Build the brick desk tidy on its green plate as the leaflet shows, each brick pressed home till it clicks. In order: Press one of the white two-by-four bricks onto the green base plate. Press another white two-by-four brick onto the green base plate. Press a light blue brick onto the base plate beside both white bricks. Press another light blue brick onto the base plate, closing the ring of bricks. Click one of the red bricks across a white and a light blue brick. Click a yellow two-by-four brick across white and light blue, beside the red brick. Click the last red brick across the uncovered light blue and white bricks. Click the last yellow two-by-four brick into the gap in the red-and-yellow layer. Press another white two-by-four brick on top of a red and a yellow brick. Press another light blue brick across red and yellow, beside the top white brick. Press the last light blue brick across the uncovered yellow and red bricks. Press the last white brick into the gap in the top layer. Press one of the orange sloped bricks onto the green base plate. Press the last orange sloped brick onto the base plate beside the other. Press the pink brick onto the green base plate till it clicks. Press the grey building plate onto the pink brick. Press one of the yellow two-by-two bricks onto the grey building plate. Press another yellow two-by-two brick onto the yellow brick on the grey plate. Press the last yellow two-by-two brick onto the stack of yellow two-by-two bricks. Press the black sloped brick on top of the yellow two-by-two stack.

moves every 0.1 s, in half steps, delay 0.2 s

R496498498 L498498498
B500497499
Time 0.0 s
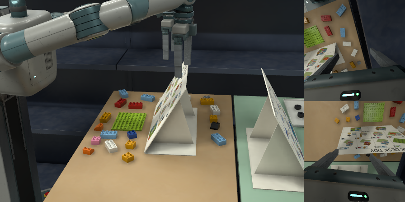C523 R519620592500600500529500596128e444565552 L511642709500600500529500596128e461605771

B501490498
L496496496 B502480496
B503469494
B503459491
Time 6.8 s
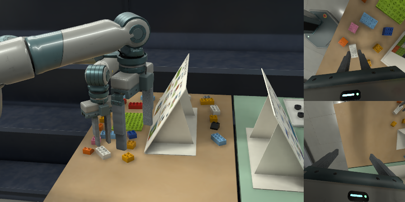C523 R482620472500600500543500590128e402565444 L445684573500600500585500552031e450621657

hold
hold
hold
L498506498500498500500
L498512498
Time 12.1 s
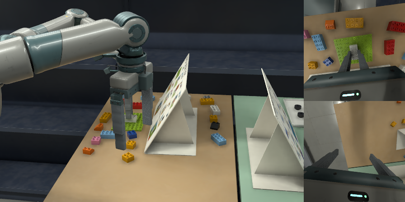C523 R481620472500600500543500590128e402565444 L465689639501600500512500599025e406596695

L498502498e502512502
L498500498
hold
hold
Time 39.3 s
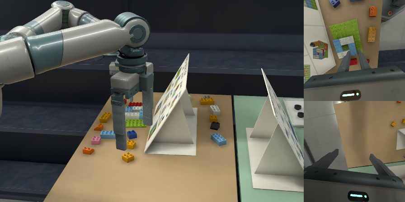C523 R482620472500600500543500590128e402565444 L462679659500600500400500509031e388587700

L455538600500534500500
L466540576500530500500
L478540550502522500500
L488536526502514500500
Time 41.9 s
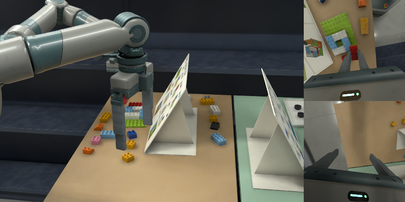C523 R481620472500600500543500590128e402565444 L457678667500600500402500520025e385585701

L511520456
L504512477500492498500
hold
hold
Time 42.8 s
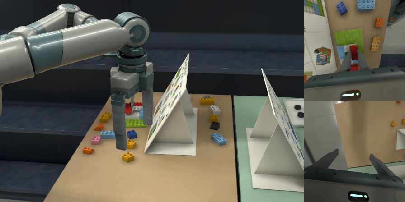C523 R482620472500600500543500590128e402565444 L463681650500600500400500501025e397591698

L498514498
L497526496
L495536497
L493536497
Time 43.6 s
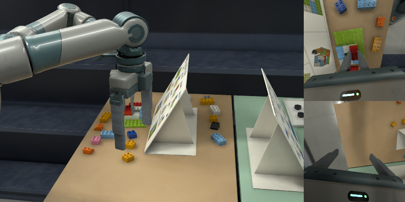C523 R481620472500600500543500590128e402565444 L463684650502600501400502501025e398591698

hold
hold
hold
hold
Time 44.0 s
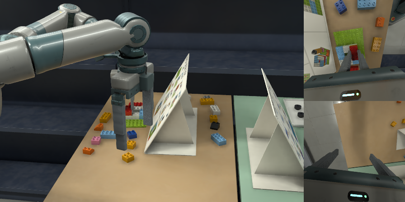C523 R482621472500600500543500590128e402565444 L463684650501600500400501501025e397591698

hold
L498498498
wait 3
L498498498500500500510
L498498500500500500506
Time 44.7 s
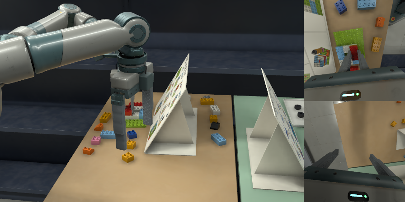C523 R482620472500600500543500590128e402565444 L463684650501600500400501501025e397591698

hold
L498498500
hold
L498496498
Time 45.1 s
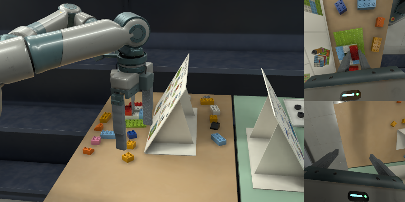C523 R482620472500600500543500590128e402565444 L463684650500600500400500501031e397591698

L498492498
L496478499500502500500
L491462497
L473452496500506500500
L452450491500512500500
L421468488500518500500
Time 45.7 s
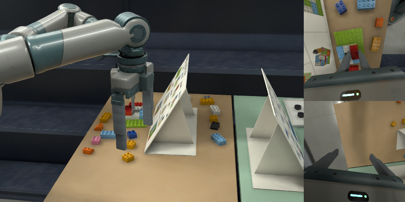C523 R482620472500600500543500590128e402565444 L463682650500600500400500501031e397590698

L394492483500524500500
L383522480500526500500e440470507
L388544482500526502500e449478508
L415554485498522502500
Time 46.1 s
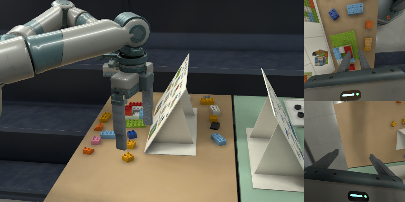C523 R482620472500600500543500590128e402565444 L454676648501600500400501509031e389586700

L446556490498516502500
L471548495
L488540498500506500500
L493530497
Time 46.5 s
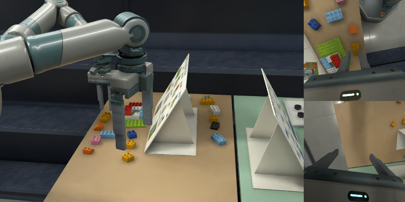C523 R481620472500600500543500590128e402565444 L439684646500600500402500522031e383583701

L498522498
L498514498
L498508500
hold
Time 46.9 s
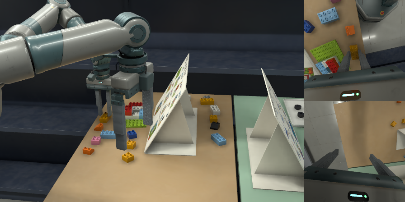C523 R482620472500600500543500590128e402565444 L438690646500600500403500524031e385584700

hold
L498502500500500500469
hold
hold
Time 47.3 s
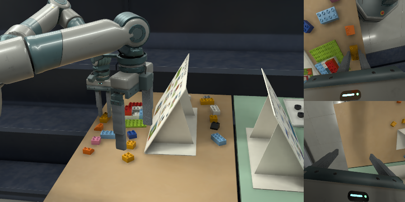C523 R481620472500600500543500590128e402565444 L438690646500600500403500524028e385584700

hold
L498502500
L498484500
L498462500
L504442499500510500500
L512434498500522500500
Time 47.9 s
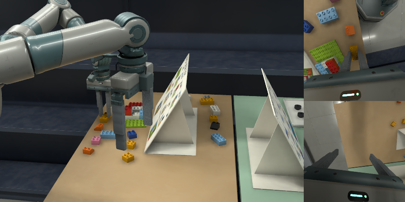C523 R482620472500600500543500590128e402565444 L438690646500600500403500524025e385584700

L524438498500536500500
L534448499500544500500
L542458499500548500500e520518501
L547466501500550500500
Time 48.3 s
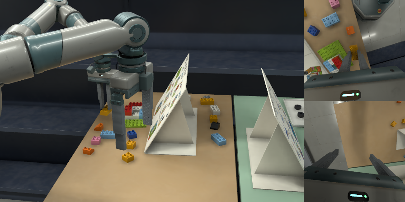C523 R481620472500600500543500590128e402565444 L440681646500600500406500533025e383582701

L549472500500550500500
L551476500500550500500
L553480500500550500500
L553482500500552498500
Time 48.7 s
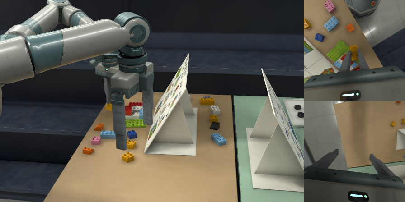C523 R482620472500600500543500590128e402565444 L448675646500600500419500559025e386584700

L555484499500552498500
L555486501502552498500
L555488499502550500500
L555490499502550500500
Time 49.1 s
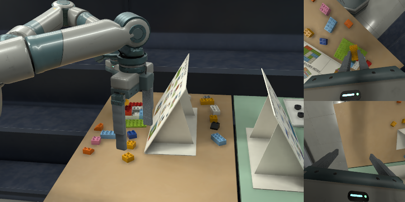C523 R482620472500600500543500590128e402565444 L455673646500600499436500577025e391587699

L555494499500550500500
L555496501500550498500
L555504501500550498500
L553512502500550498500
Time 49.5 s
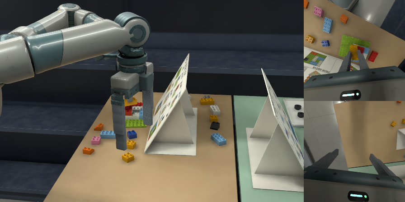C523 R482620472500600500543500590128e402565444 L466672646499600500462500593025e398590698

L542522499502548500500
L530530499502546500500
L516526499502534500500
hold
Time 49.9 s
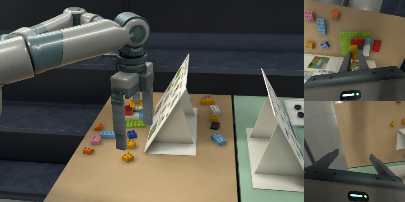C523 R482620472500600500543500590128e402565444 L474674646499600499488500599025e404594696

L500504500500508498500
L498500498
L498498498
hold
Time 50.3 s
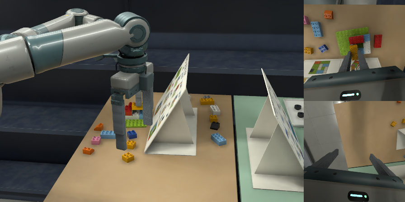C523 R482620472500600500543500590128e402565444 L475677646500600500500500600025e407595695

L498498498
L498508498
L496518499
L494526499
L494526499
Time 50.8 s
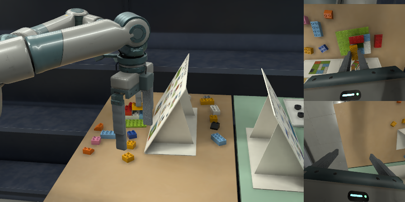C523 R482620472500600500543500590128e402565444 L475678646500600500500500600025e407595695

L494522499
L496518501
L496526499
L496536499
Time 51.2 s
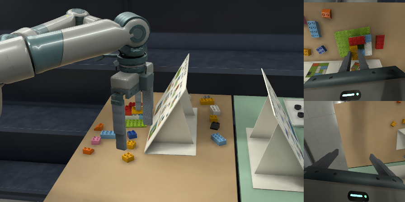C523 R482620472500600500543500590128e402565444 L475682646500600500500500600025e407596695

L493536497
hold
L496518499
L498504498
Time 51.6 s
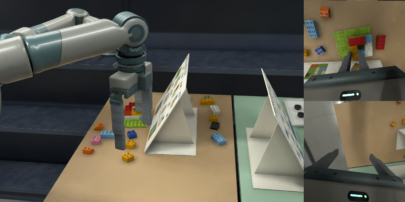C523 R481620472500600500543500590128e402565444 L475684646501600500500500600025e407596695

L498500500
hold
hold
hold
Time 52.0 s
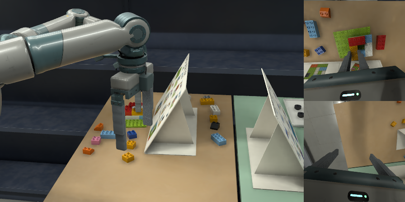C523 R482621472500600500543500590128e402565444 L475684646500600500500500600025e407596694

hold
hold
L498498498
hold
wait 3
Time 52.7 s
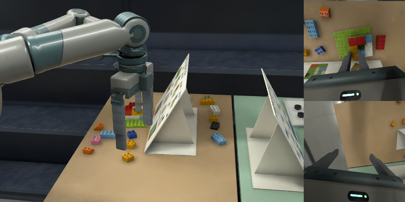C523 R482620472500600500543500590128e402565444 L475684646500600500500500600025e407596694

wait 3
L498498498500500500510
L498498498500500500506
L498498500
L496494501
L496490501500500500497
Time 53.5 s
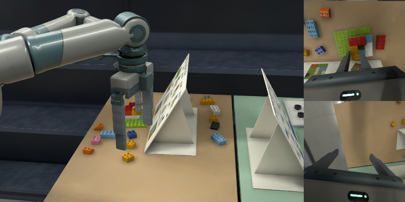C523 R482620472500600500543500590128e402565444 L475684646500600500500500600034e407596694

L496478501500500500490
L497466505
L493452521500502500505
L489446544500504500500
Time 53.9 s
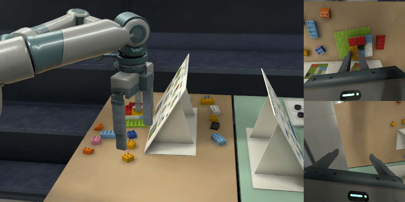C523 R482620472500600500543500590128e402565444 L475683646500600500500500600025e407596695

L484454576500506500500
L478472601500506500500
L476494615500506500500
L475514620500508500500
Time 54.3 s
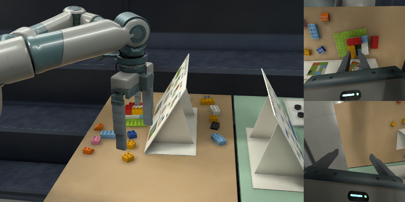C523 R482620472500600500543500590128e402565444 L474676652500600500502500600030e403592696

L478536605
L483554584502506500500
L488560553502504500500
L492556528
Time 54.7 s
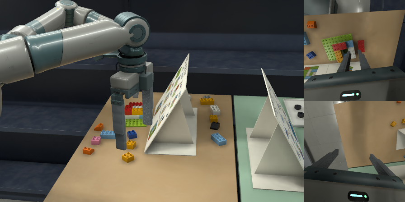C523 R481620472500600500543500590128e402565444 L471676667500600499505501600030e394586699

L496544511
L496536503
L498528500
L498522498
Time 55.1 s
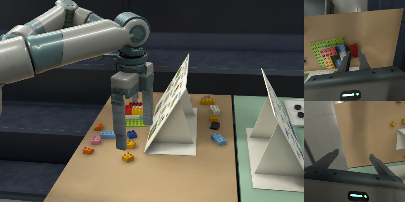C523 R482620472500600500543500590128e402565444 L470686676499600500507500600030e394586699

L498514500
hold
hold
L498502498
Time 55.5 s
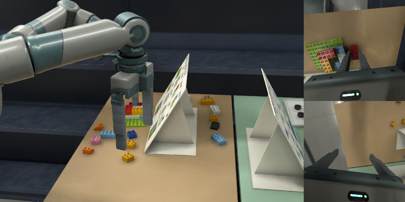C523 R482620472500600500543500590128e402565444 L470690676500600500507500600030e395587698

Le500514502
hold
hold
hold
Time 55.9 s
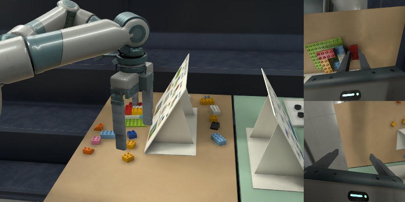C523 R481620472500600500543500590128e402565444 L470690676500600500507500600030e395587698

hold
L498502498498502500470
hold
hold
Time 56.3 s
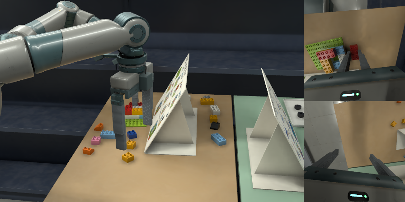C523 R481620472500600500543500590128e402565444 L470690676500600500507500600030e395589699

L498502498500500500500
hold
hold
L498500498
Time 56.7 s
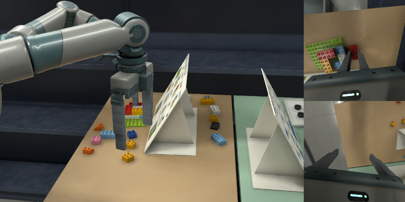C523 R481620472500600500543500590128e402565444 L470690676500600500508500600025e395589699

L498482498
L498460498500498500500
L499444496500488500500
L499442494500474498500
L501452492500462500500
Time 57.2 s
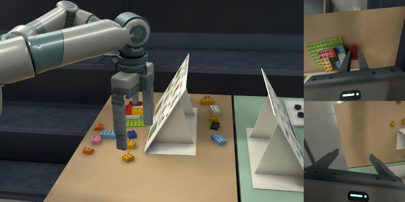C523 R482620472500600500543500590128e402565444 L470688676500600500507500600025e394588699

L503462491500454500500
L504470489500452500500
L506474487500450500500
L505476483500450500500
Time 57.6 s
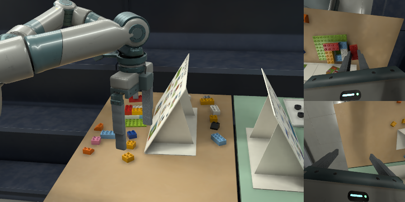C523 R481620472500600500543500590128e402565444 L471680675500600500488500599025e393586699

L507476481500448500500
L507480481500448500500
L509482478500450500500
L511484478500450500500
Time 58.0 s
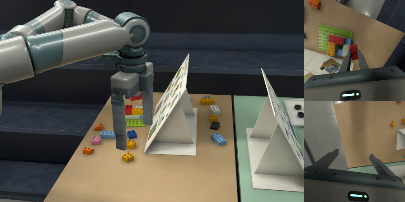C523 R482620472500600500543500590128e402565444 L472677673500600500461500592025e393586699

L511486478500450500500
L512488476500448498500
L510490476500448498500
L510490474500448498500
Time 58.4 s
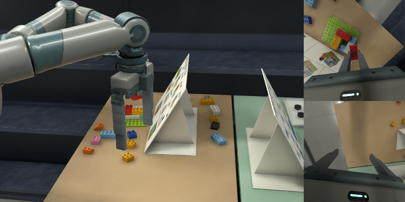C523 R482620472500600500543500590128e402565444 L474675670500600500438500578025e395587698

L510492476500450500500
L512494476500450500500
L512496476500450500500
L512496474500450500500
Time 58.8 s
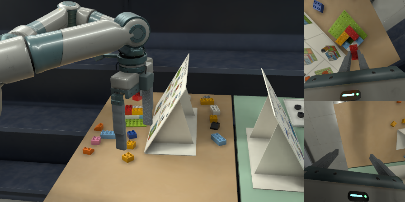C523 R482620472500600500543500590128e402565444 L476674666500600500418500558025e398588698

L512498474500450500500
L510502476500448500500
L511508478500448498500
L507514481500448498500
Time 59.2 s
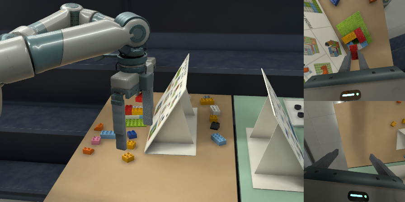C523 R482620472500600500543500590128e402565444 L478674662500600500406500534025e401590697

L504518485500452498500
L501514492500464500500
hold
hold
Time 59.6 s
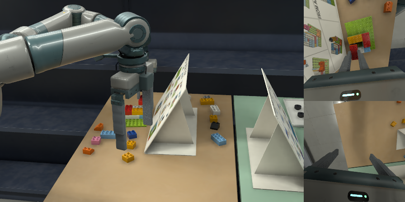C523 R482620472500600500543500590128e402565444 L479676659500600500400500507025e403592696

hold
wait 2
L498510500
L498520500
L500528500
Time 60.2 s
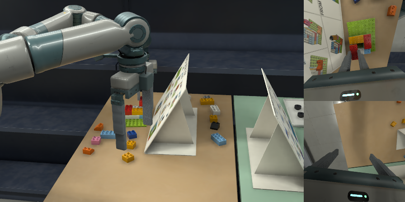C523 R482620472500600500543500590128e402565444 L479677659500600500400500501025e404592696

L500526498
L497520496
L497518496
L495528497
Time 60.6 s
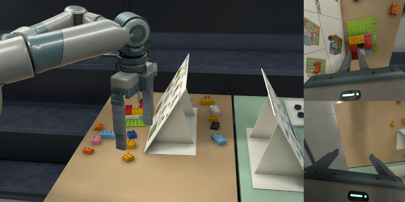C523 R482620472500600500543500590128e402565444 L480680659500600500400500501025e405593695

L493538497
L494538499
L494534499
L496516499
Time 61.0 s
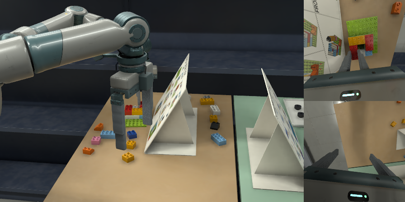C523 R481620472500600500543500590128e402565444 L480683659501600500400501501025e405593695

L498502500
L498500500
hold
hold
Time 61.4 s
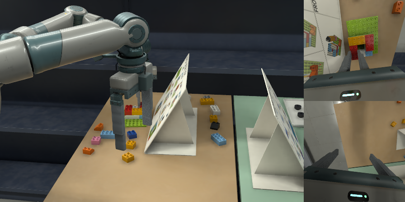C523 R481620472500600500543500590128e402565444 L480684659501600500400501501025e406593695

hold
hold
hold
L498498500500500500510
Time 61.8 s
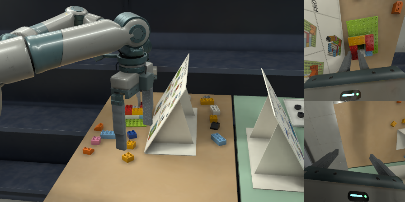C523 R481620472500600500543500590128e402565444 L480684659500600500400500501025e406593695

L498496500500500500506
hold
L498494498
L498492498500500500497
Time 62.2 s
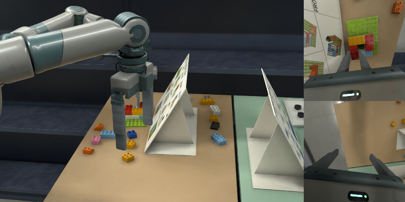C523 R482620472500600500543500590128e402565444 L480684659500600500400500501031e406593695

L496486499e502508500
L496478499500506500500e500506500
L496466501500512500500e494506503
L498446498500520500500e492500503
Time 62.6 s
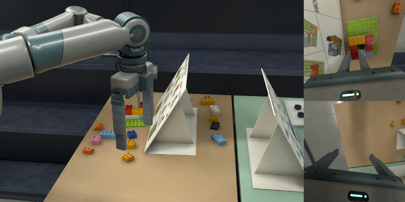C523 R482620472500600500543500590128e402565444 L480683659500600500400500501028e405593695

L498430498500524500500
L498428498500524500503
L498438498500520500500
L498460498
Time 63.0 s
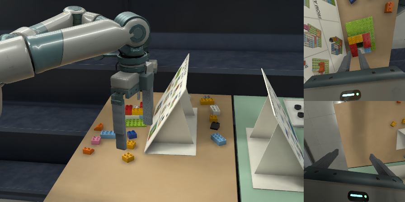C523 R482620472500600500543500590128e402565444 L480675659500600500401500511028e404593696

hold
hold
L498496498500502500500
hold
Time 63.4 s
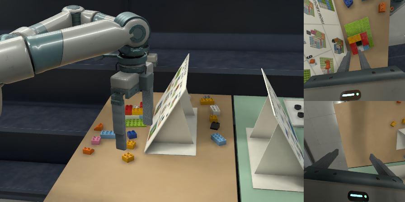C523 R482620472500600500543500590128e402565444 L480669659500600500402500518031e403592696

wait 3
R496496499 L498494500
R496490499e505494507 L498488500e506494499
R496478499e505484507 L498478500e506484499
R496466499e505470507 L496466499e506470499
R496454499e505460507 L496454499e506460499
